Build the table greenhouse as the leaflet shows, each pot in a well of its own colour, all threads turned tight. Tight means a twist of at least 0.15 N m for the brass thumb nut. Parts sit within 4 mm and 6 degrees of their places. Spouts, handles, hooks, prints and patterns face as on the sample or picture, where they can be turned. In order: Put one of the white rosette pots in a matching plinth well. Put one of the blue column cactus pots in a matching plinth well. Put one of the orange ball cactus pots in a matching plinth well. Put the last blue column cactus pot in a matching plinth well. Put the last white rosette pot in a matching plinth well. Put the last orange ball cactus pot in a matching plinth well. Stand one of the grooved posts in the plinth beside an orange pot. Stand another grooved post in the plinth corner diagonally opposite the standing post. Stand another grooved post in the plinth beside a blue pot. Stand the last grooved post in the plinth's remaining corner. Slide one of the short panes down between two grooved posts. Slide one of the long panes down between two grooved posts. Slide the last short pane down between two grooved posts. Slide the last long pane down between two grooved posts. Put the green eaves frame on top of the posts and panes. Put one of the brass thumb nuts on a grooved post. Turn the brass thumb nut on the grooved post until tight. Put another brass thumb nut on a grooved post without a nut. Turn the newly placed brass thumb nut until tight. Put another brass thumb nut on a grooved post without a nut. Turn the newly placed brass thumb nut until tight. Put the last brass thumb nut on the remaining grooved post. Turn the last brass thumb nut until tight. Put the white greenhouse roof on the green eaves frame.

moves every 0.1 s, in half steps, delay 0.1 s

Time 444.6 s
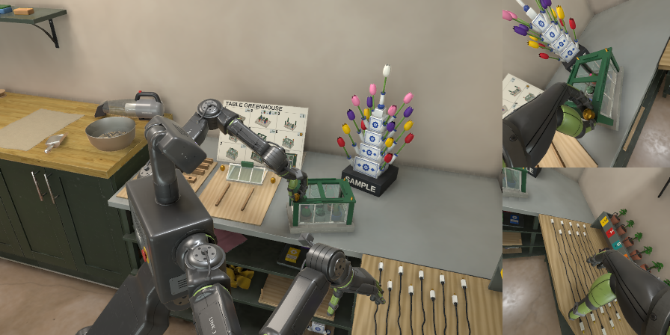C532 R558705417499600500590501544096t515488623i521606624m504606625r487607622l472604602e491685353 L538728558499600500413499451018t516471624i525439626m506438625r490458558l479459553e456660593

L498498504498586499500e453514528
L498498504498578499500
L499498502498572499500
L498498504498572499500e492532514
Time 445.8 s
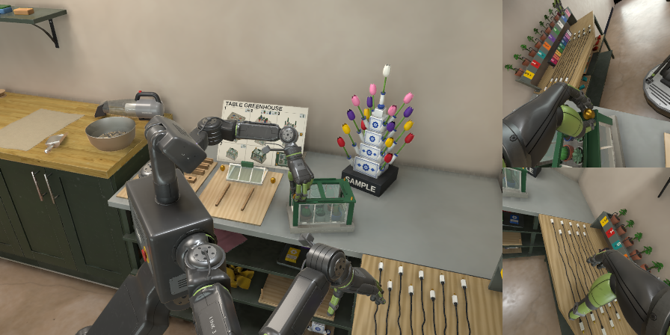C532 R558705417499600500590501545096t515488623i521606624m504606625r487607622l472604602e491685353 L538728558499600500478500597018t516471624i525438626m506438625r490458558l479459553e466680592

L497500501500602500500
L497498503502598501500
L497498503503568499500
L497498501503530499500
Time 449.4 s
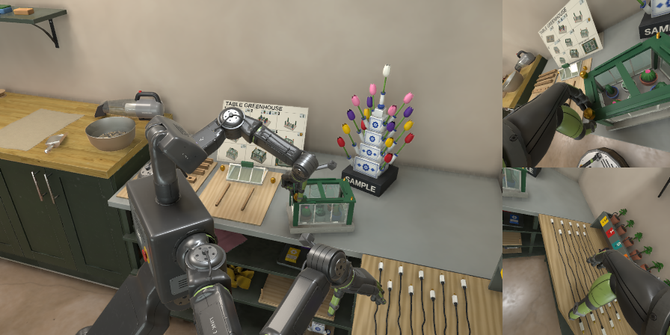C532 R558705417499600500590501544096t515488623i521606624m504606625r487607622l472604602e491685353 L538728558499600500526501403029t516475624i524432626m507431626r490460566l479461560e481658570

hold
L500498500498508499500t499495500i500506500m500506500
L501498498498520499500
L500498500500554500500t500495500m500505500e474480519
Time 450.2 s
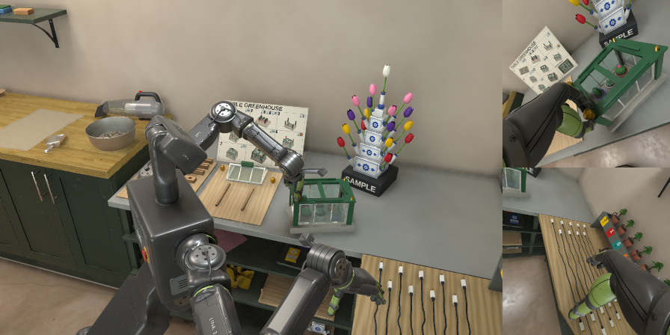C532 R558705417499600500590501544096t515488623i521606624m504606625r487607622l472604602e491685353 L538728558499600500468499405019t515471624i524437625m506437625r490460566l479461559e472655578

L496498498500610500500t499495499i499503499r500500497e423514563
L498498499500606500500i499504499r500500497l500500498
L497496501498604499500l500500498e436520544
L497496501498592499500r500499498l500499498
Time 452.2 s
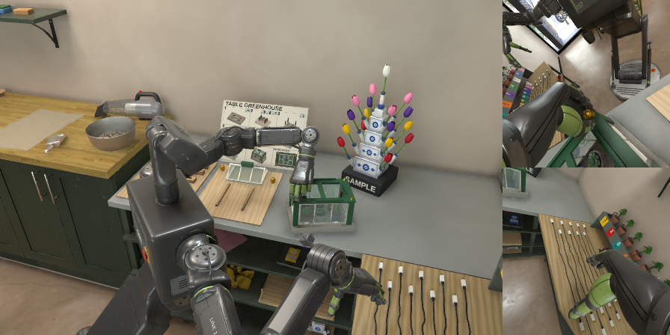C532 R558705417499600500590501545096t515488623i521606624m504606625r487607622l472604602e491685353 L538728558499600499533501594018t515470624i523438625m507437625r490458559l478460554e477682583

hold
Lt500497499i500502500l500500501
L497498501500494500500t500499500i500501500m500501500l500500499
L495498502500484500500t500501500i500499500m500499500r500500499
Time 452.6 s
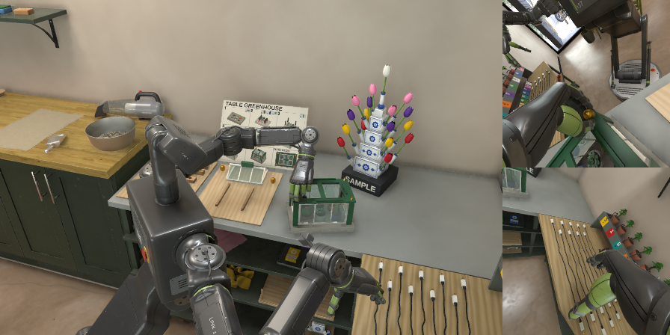C532 R558705417499600500590501545096t515488623i521606624m504606625r487607622l472604602e491685353 L538728558499600500533500595018t515471624i524438626m507437625r490458560l479460554e477682583

L495498502500450500500t500503500i500497500m500497500
L495498502500414500500t500504500i500495500m500495500e421494562
L495498502500394500500
L496496500500392500500i500497500r500500502l500500502
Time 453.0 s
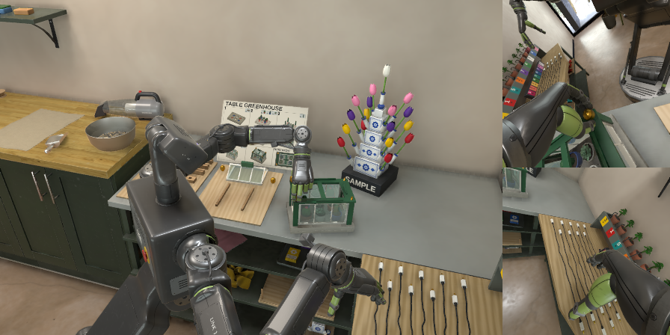C532 R558705417499600500590501545096t515488623i521606624m504606625r487607622l472604602e491685353 L538728558499600501487499599026t515474624i524434626m507433625r490458559l479460553e463681594

L497496497499398497500r500500503l500500503e423470539
L499498497499406497500r500500503l500500503
L498496499498414499500l500500503e456450512
L498498499498422499500r500500502
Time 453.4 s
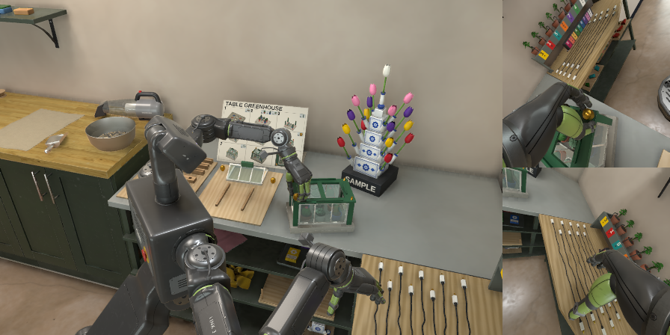C532 R558705417499600500590501544096t515488623i521606624m504606625r487607622l472604602e491685353 L538728558499600501424499565029t514475624i524432626m507432625r490458562l478460556e450674600

L498498499498426499500r500500502
L496498498500426500500l500500501e497446486
L498496499500426500500r500501501e509442478
L498496499500426500500r500501501
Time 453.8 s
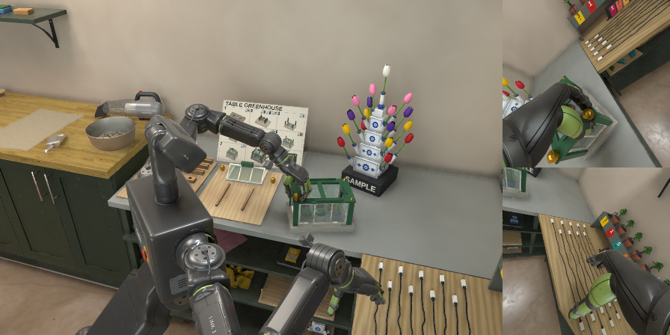C532 R558705417499600500590501545096t515488623i521606624m504606625r487607622l472604602e491685353 L537728558499600500401499515029t514475624i524432626m507432625r490459564l478460558e448662597

L498498499500420500500r500501501l501501501
L499500502498410499500r500501501e548470464
L499500502498402499500
L499498502500396500500
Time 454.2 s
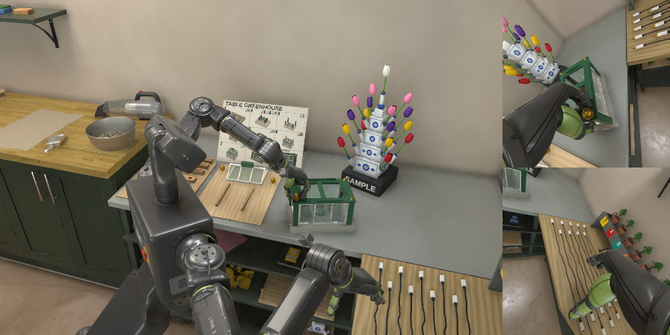C532 R558705417499600500590501545096t515488623i521606624m504606625r487607622l472604602e491685353 L537728558499600499411499455029t514475624i524432626m507432625r490460566l479461559e458656590

L500498500500392500500e578482433
L500498500500390500500
L497498501499388502500
L497500501499390502500e567514435
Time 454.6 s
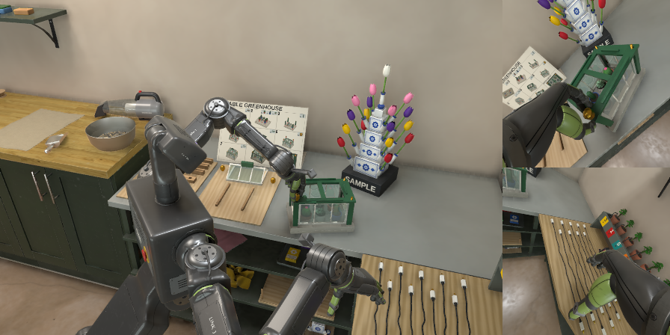C532 R558705417499600500590501544096t515488623i521606624m504606625r487607622l472604602e491685353 L538728558500600500470500405029t514475624i524432626m507432625r490460566l479461559e474655576

L498500499499402502500
L496498498499444502500
hold
hold
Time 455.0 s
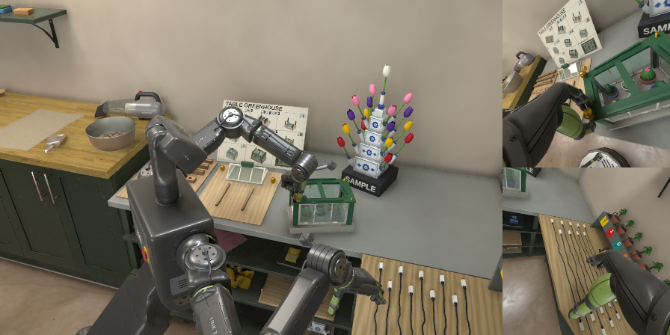C532 R558705417499600500590501544096t515488623i521606624m504606625r487607622l472604602e491685353 L538728558499600500525500403029t514475624i524432626m507432625r490460566l479461559e481657569

hold
L499500502501506498500t501494500i500506500m500505500
L502502501501518498500
L500500500500554500500m500505500
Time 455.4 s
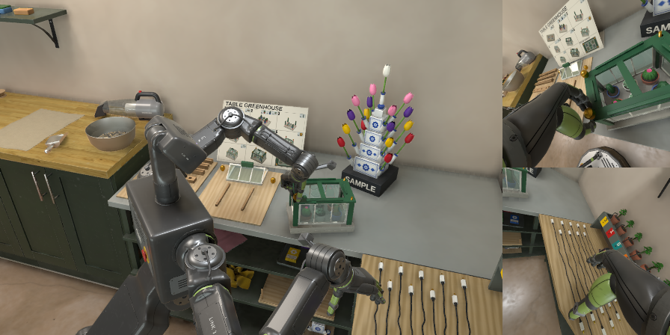C532 R558705417499600500590501545096t515488623i521606624m504606625r487607622l472604602e491685353 L538728558500600500522500402023t515472625i524435626m507434625r490460566l479461559e480657570

L497498501500588500500t500497499i500503499m500501499e453480545
L497498503498606499500t500495499i499503499m500501499r500500497l500500498
L495498502500608500500t500495498e430492563
L497496501501608498500t500494499i499504499m500503500r500500497l501500497
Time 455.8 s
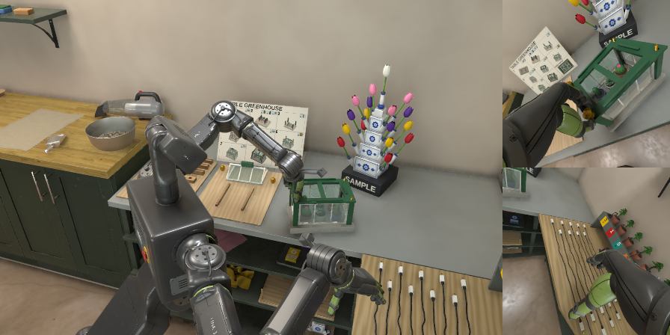C532 R558705417499600500590501545096t515488623i521606624m504606625r487607622l472604602e491685353 L538728558499600500458499409019t516470624i524437626m507437625r490460564l479461558e468654581

L498496499501608498500r500500497e423514563
L498496499498606499500l501499498
L497498501498604499500t499494499i500504499m500502499r500499498l500499498e436518544
L499498502499592497500
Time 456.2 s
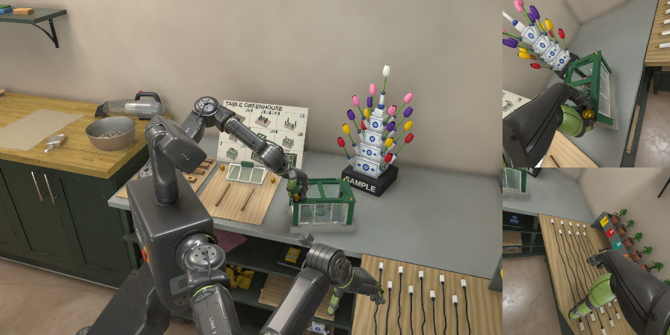C532 R558705417499600500590501545096t515488623i521606624m504606625r487607622l472604602e491685353 L538728558499600500406499467018t516470625i523437626m507437625r490460561l479460555e453658593

L499496502501578498500
L499496502500570500500t499495498m500501499r499499499l500500499
L500498504498568499500t500496498i500503499
L500496504498570499500r500499500e498568521
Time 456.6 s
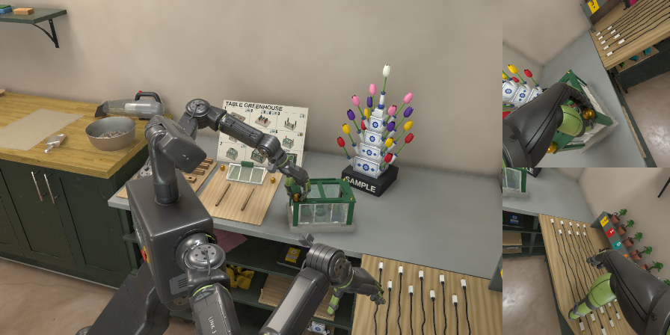C532 R558705417499600500590501544096t515488623i521606624m504606625r487607622l472604602e491685353 L538728557499600501402499518018t515470625i524437626m507437625r490459560l479460554e449662597

L497496503500570500500t500494499
L497498503500576500500i499503499
L497498501501586498500m500502500r500500499
L497498501501594498500i499504499
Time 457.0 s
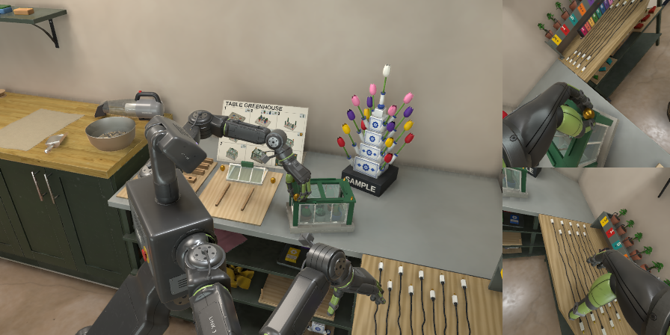C532 R558705417499600500590501544096t515488623i521606624m504606625r487607622l472604602e491685353 L538728558499600500429499571018t515470624i524437626m507437625r490458560l479460554e453677599

L497498501500602500500
L499498502500606500500
L499498502501610498500e596508432
L497498501500596500500
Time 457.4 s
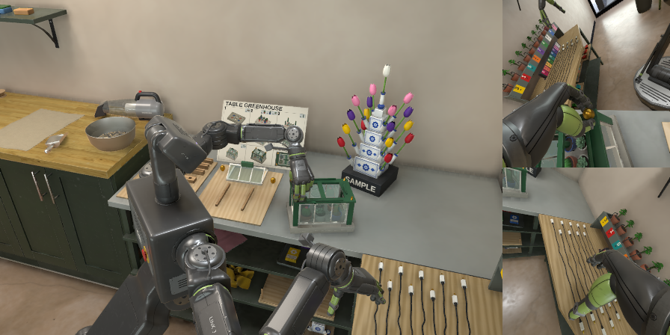C532 R558705417499600500590501544096t515488623i521606624m504606625r487607622l472604602e491685353 L538728558499600500498500600018t515470624i524437626m507437625r490459559l479460554e471683588

L496498500500556500500
hold
hold
hold
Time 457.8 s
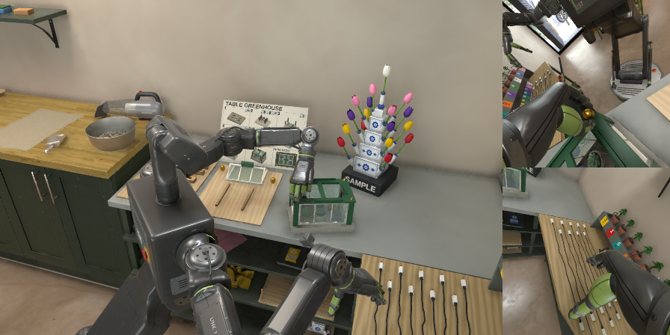C532 R558705417499600500590501545096t515488623i521606624m504606625r487607622l472604602e491685353 L538728558499600499533501595018t515470624i524437626m507437626r490459559l479460554e477683583

hold
L500498500502494501500i499503499
L498496499502482501500t500498500i500501500m500501500
L497496501501448498500t500501500i500499500m500499500e454494541
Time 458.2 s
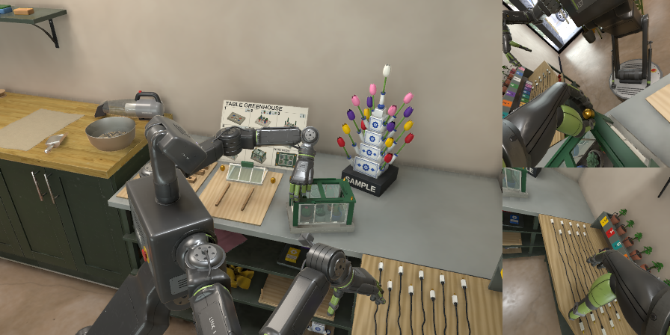C532 R558705417499600500590501544096t515488623i521606624m504606625r487607622l472604602e491685353 L538728558499600500529500596018t515470624i524437626m507437626r490459559l479460554e476683584

L497498503501412498500t500502500i500497500m500497500
L495498502500394500500t501504500i500495500m500496500e407488565
L496498500498390499500m500496500
L496496498498398499500t500503500i500497500e425472538
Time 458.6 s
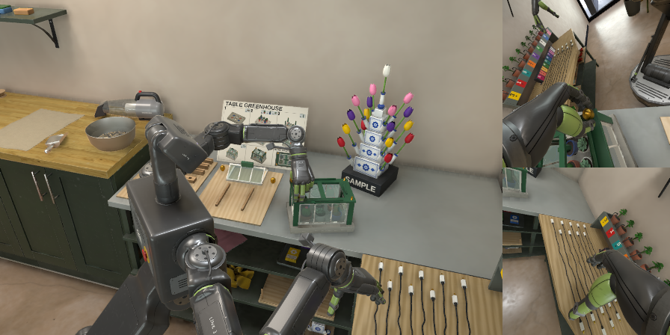C532 R558705417499600500590501545096t515488623i521606624m504606625r487607622l472604602e491685353 L538728558499600501466499594026t515473625i524433626m507433626r490459559l479460554e458680596

L498498499498408499500r500500501l500500501e440456522
L498498499499414497500r500501504l500501503
L496498498499422497500r500501505l500501504
L496496498498428499500r500501505l500501504e486446492
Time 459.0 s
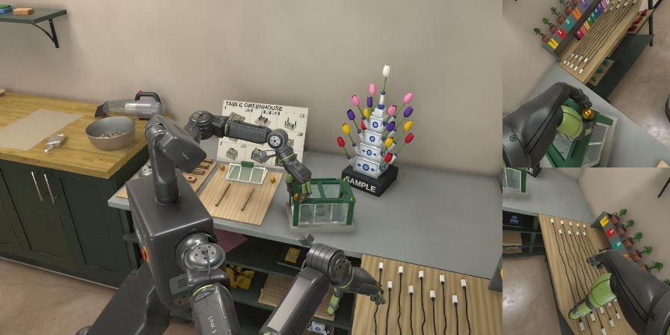C532 R558705417499600500590501544096t515488623i521606624m504606625r487607622l472604602e491685353 L538728558500600500415500552029t515475625i524431626m507431626r490459562l478461556e448671599

L498498499500428500500r500500502l500500502
L498498499500426500500r500500502l501500502e509474489
L500498500498426499500
L499498502498420499500
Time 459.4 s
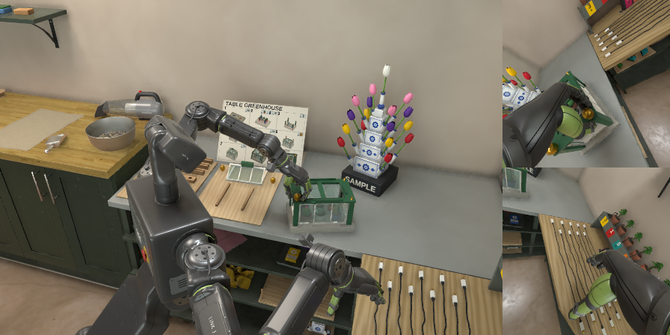C532 R558705417499600500590501544096t515488623i521606624m504606625r487607622l472604602e491685353 L538728557499600500400499508029t515475625i524431626m507431626r490460565l478461559e449664597

L499498502500408500500
L500498500500398500500
L500498500500392500500e577476442
L499498502499390502500
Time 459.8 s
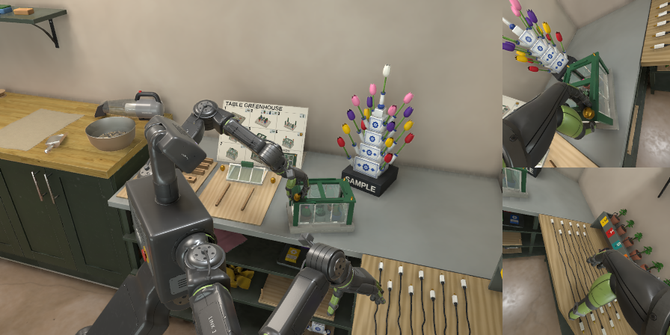C532 R558705417499600500590501544096t515488623i521606624m504606625r487607622l472604602e491685353 L538728558500600500422500437029t515475625i524431626m507431626r490460566l479461560e463659588

L497498501499390502500e577492433
L497500501499390502500
L497500501499390502500
L498500499499406502500e550518449
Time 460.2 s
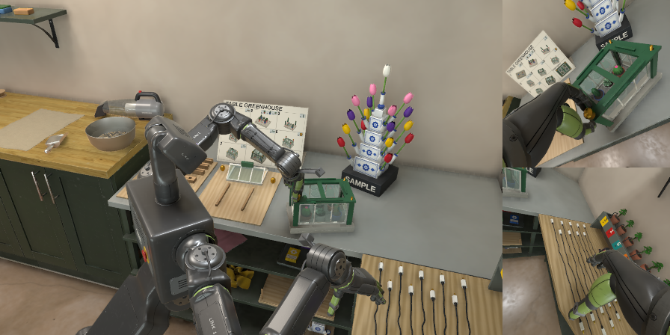C532 R558705417499600500590501544096t515488623i521606624m504606625r487607622l472604602e491685353 L538728558500600500483500402029t515475625i524431626m507431626r490460566l479461560e475659578

L498498499500450500500
hold
hold
hold
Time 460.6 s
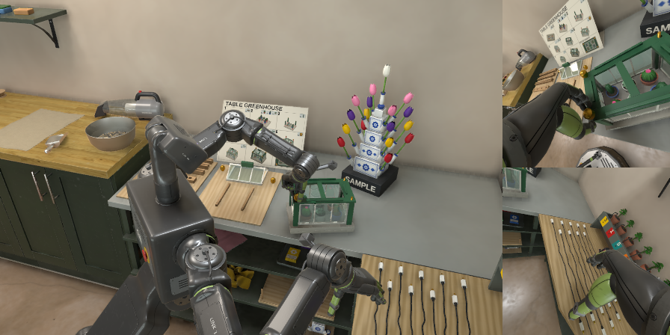C532 R558705417499600500590501545096t515488623i521606624m504606625r487607622l472604602e491685353 L538728558499600500526500403029t515475625i524431626m507431626r490460566l479461560e481661571

L498500499500506500500t500494500i500506500m500506500
L501500498500518500500
L500500500500554500500t500498499i500502499m500502499
L497498501501590498500t501494499i499503499m499503499r500500499l500500499e452480547
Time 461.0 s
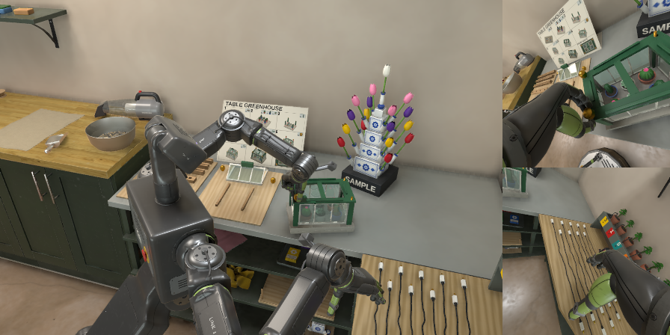C532 R558705417499600500590501544096t515488623i521606624m504606625r487607622l472604602e491685353 L539728558499600500515500401020t515471625i524436626m507436626r490460566l479461560e479660573

L495496502499606497500r500500497l500500497
L495496502500608500500t500494499m500503499e430494563
L496498500500610500500i500503500m500503499r500500497l500500497
L496498498500608500500i500504499r500500497e424516561
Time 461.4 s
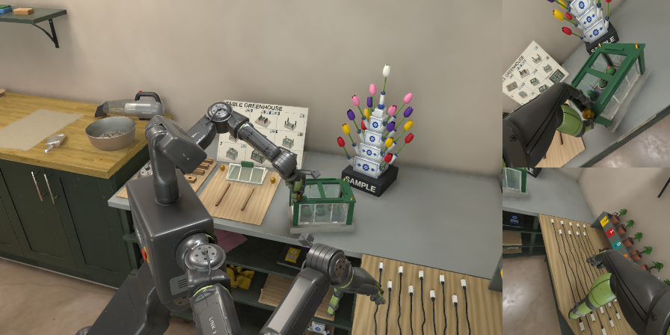C532 R558705417499600500590501545096t515488623i521606624m504606625r487607622l472604602e491685353 L538728558499600500441499420018t516469624i523436625m506436625r490460563l479461557e464659587

L497498501500606500500m500504499l500499498
L497498501500604500500r500499498e432514543
L497496503499592497500
L498496504499580497500e465518522
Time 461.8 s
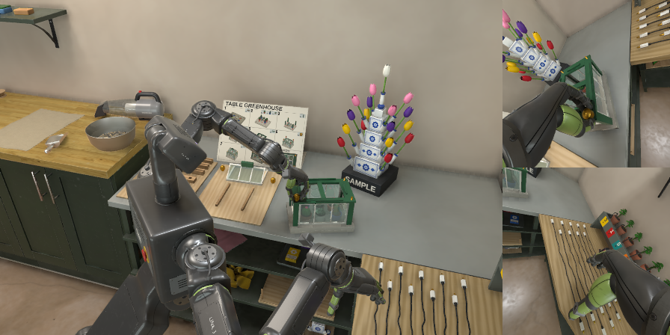C532 R558705417499600500590501545096t515488623i521606624m504606625r487607622l472604602e491685353 L538728557499600501401499485018t516470624i524438625m506437626r491459560l479460555e450663596

L498498504498574499500t499494499i500502500m500503499r499499499l500499499
L499498502498572499500
L499496502498570499500e503562514
L498498504500572500500t499495499m500502499e513574510
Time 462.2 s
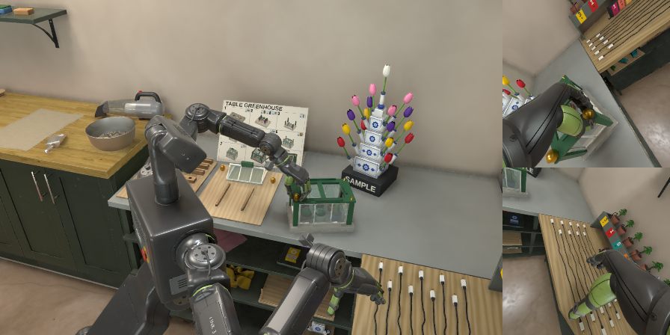C532 R558705417499600500590501544096t515488623i521606624m504606625r487607622l472604602e491685353 L538728557499600500405499533018t515470625i524437625m506437626r490458560l478459554e448668599

L498498506500580500500t499496499i499501500
L499498502501586498500t499497499m500502499r500500501l501501501
L498498499501594498500t499498499m500502499r500501502l501501502
L497498501501602498500i500501499m500501499r500501503
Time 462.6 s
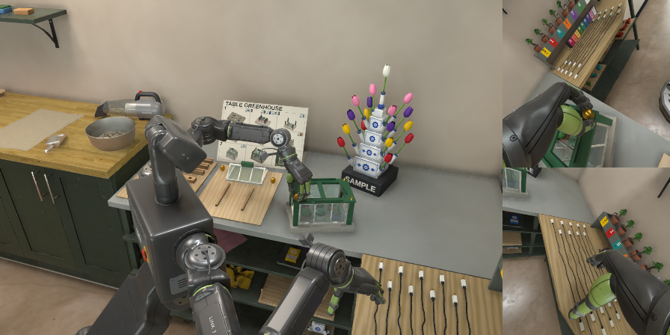C532 R558705417499600500590501545096t515488623i521606624m504606625r487607622l472604602e491685353 L538728558499600500445500584019t515470625i523437626m506436626r490458560l479460554e457682597

L497498501500608500500l500501502e587508444
L499498502500610500500t500494498i500502499m500502499
L498498499501592498500m500503499r500500499l500500499
L496498498503548499500r500499498
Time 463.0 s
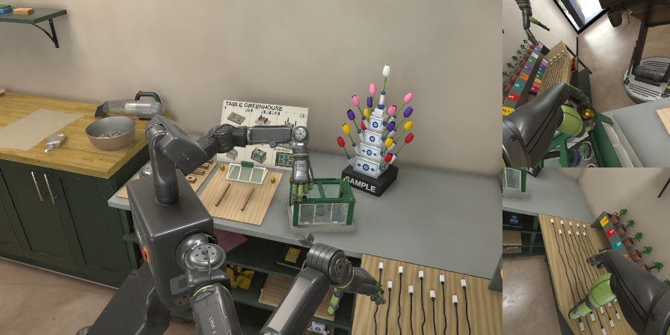C532 R558705417499600500590501544096t515488623i521606624m504606625r487607622l472604602e491685353 L538728558499600499521501598019t515470624i524437625m506436625r490459562l478461557e475684584

Lt499494499l501499498
Lt499494499r500499498
hold
L499496502500500500500t500495499
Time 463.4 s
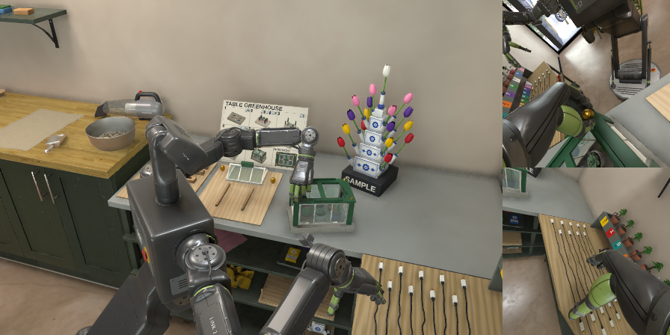C532 R558705417499600500590501545096t515488623i521606624m504606625r487607622l472604602e491685353 L538728558500600500532500595018t515470624i524437625m506436625r490458560l479460554e477684583

Lt500496499
L498498499500494500500t500498500i500501500m500501500
L498498499500484500500t500501500i500499500m500499500
L498496499500452500500t500503500i500497500m500497500e461498536
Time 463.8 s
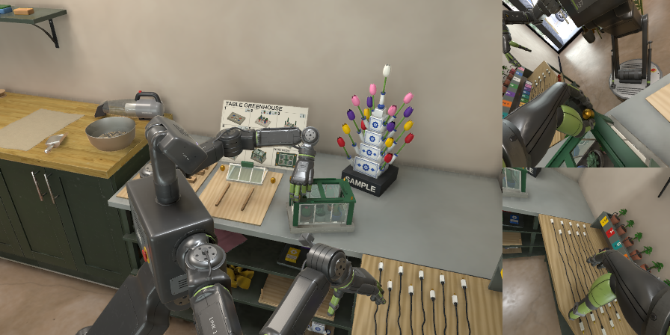C532 R558705417499600500590501544096t515488623i521606624m504606625r487607622l472604602e491685353 L538728558499600500530501596019t515471625i524437625m506436625r490458560l479460554e476684584

L497498501500414500500t500504500i500495500m500495500
L495498502500396500500m500496500e406488567
L495500502500390500500m500498500r500500502l500500502
L496496498500398500500r500500503l500502503
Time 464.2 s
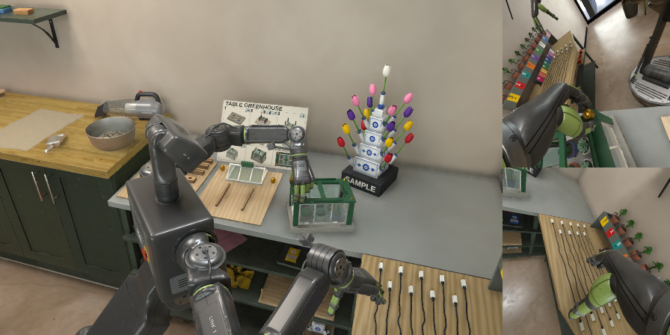C532 R558705417499600500590501545096t515488623i521606624m504606625r487607622l472604602e491685352 L538728558499600500468499595028t515474625i524433625m506432625r490458560l479460554e459682596

L497496497499406497500e439462526
L498498499499412497500r500500502l500501503
L498498499498420499500r500500502e470452505
L498498499498426499500r500500502
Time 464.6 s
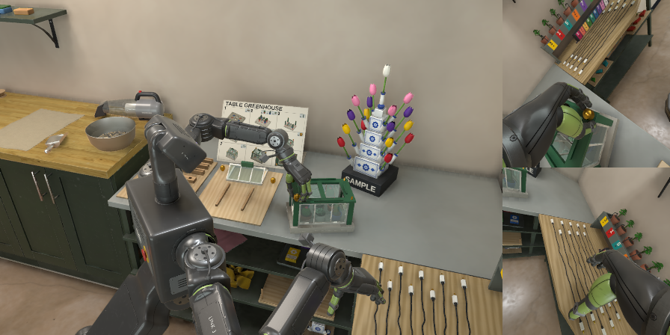C532 R558705417499600500590501544096t515488623i521606624m504606625r487607622l472604602e491685352 L538728558499600500415499553028t515475625i524432625m506431625r490459563l478461558e449673600

L498496499500426500500i500499500
L498498499500424500500r500501501l501500501e510450482
L498498499500424500500r500501501
L497498501500418500500
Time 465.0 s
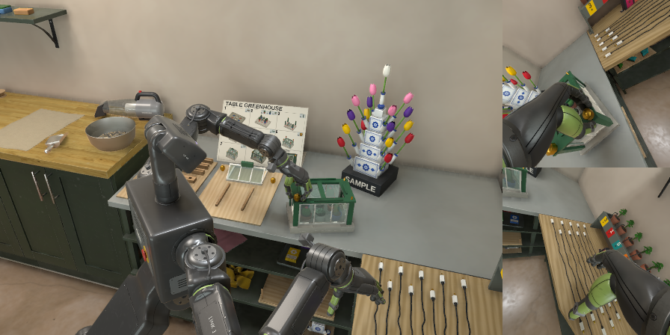C532 R558705417499600500590501545096t515488623i521606624m504606625r487607622l472604602e491685353 L538728557499600500400499507029t515475625i524432625m506431625r490459565l479461559e449665598

L499498502498406499500e553470462
L499498502498396499500
L500498500500392500500
L500500500500390500500e584486431
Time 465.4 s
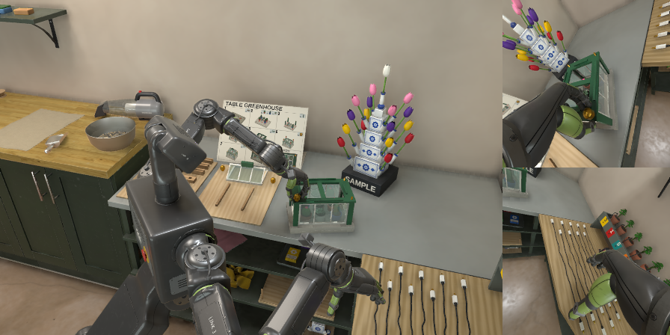C532 R558705417499600500590501544096t515488623i521606624m504606625r487607622l472604602e491685353 L538728558500600500423499436029t515475625i524431625m506431625r490459566l479461560e463658587

L500498500499390502500
L497498501499390502500
L496500500499390502500e566518437
L496500498499410502500
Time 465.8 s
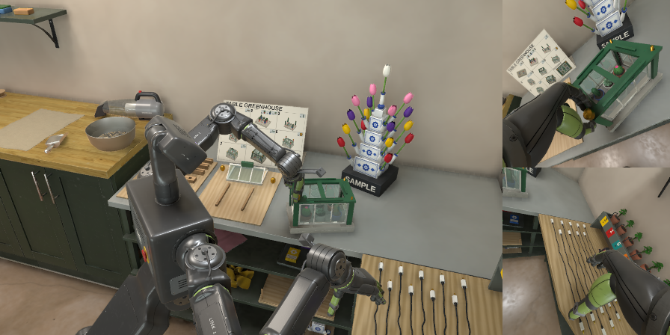C532 R558705417499600500590501544096t515488623i521606624m504606625r487607622l472604602e491685353 L538728558500600500484500401029t515475625i524431625m506431625r490459566l479461560e475658577

L498498499500454500500
hold
hold
hold
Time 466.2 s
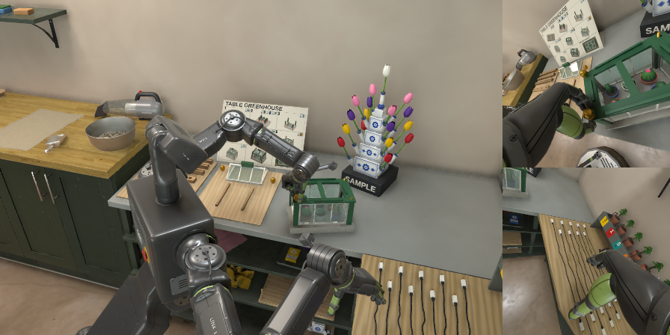C532 R558705417499600500590501545096t515488623i521606624m504606625r487607622l472604602e491685353 L538728558499600500526501403029t515475625i524431625m506431625r490459566l479461560e481661570

L497500501500506500500t500494500i500505500m500505500
L499500502500518500500
L498500504498554499500i500505500m500505500e474484526
L497498503498588499500t500496499i500502500m500502499
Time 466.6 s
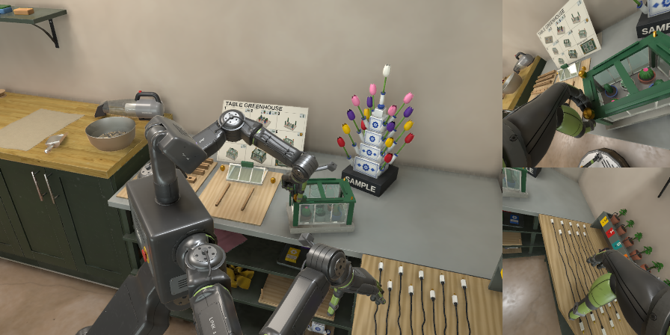C532 R558705417499600500590501545096t515488623i521606624m504606625r487607622l472604602e491685353 L539728558499600500515500401020t515470625i524435625m506436625r490459566l479461560e479659573

L495498502501606498500t501494498i500502499m500502499r500500498l500500498
L496498500501610498500r500500497l500500497e430492562
L496498500500608500500t500494498i499503499m500503499
L498496499500608500500r500500497l501500497
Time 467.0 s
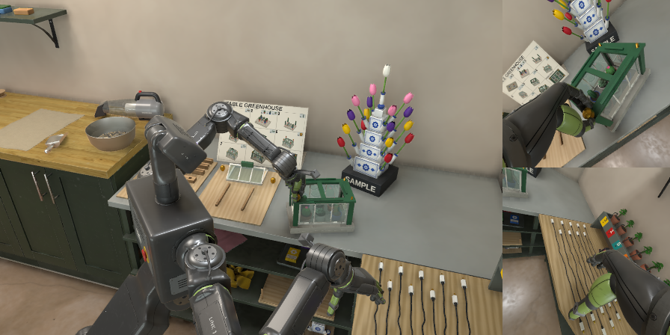C532 R558705417499600500590501545096t515488623i521606624m504606625r487607622l472604602e491685353 L538728558499600500441499419018t516469624i524436625m506436625r490459563l479461557e464658586

L498496499500608500500t499495499r500500497l501499498e424522557
L497496501500604500500e432514543
L497496501499592497500e449512528
L499496502499578497500r500499498l500499499
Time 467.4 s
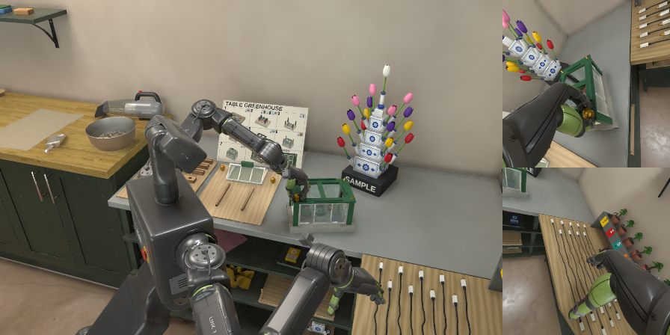C532 R558705417499600500590501545096t515488623i521606624m504606625r487607622l472604602e491685353 L538729558498600501401499485018t515469624i524436625m506436625r490459560l479460555e451662596

L499496502498572499500
L499496502498570499500t499495499
L499496502500570500500t499496499i500502500r499500500e502562516
L497496503501572498500t499495499e512574512
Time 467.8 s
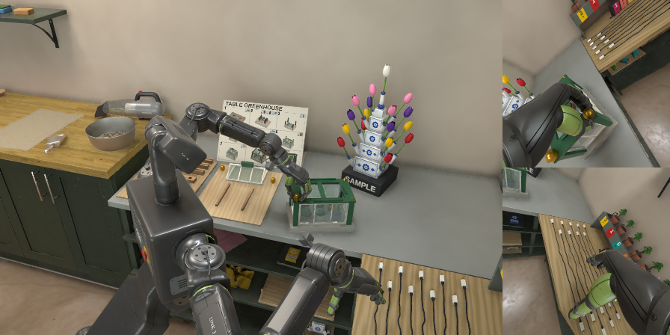C532 R558705417499600500590501544096t515488623i521606624m504606625r487607622l472604602e491685353 L538728558499600500407499537018t515469624i523436625m506437625r490459559l479460554e449671599

L497498503501578498500m500502500r500500501
L497498503500586500500
L497498501500594500500m500502499
L497498501501602498500m500503499
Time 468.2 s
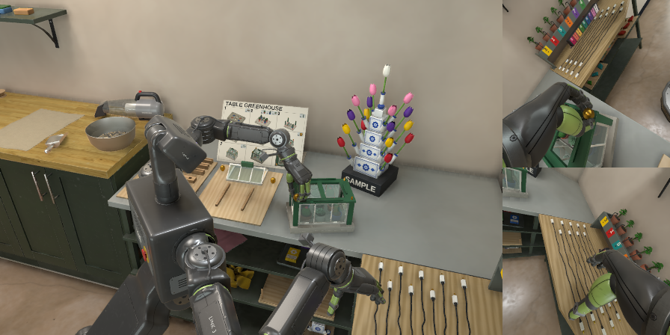C532 R558705417499600500590501545096t515488623i521606624m504606625r487607622l472604602e491685353 L538728558499600500437499578018t515469625i524436626m506436626r490459560l479460554e454680599

L498498499501608498500i500503499e591512445
L498498499500610500500t500495499m500503499
L497498501500594500500
L497498501500552500500
